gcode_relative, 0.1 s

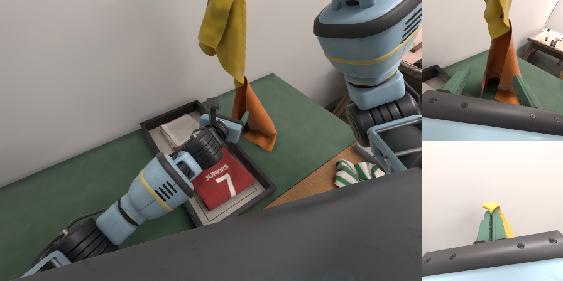R 590 -200 1349, 95 30 -11, 31 -95 -1, 2. L 541 -198 977, 75 -61 -25, -63 -78 0, 80. Base. Head -15 52. Camera 130 -20 1398, 59 -16 -79, -26 -97 0

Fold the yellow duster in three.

T1 G91 G1 X0.4 Y0.7 Z-0.1 A0.0 B0.0 C0.0 S0.3
T2 G91 G1 X7.4 Y-6.5 Z0.7
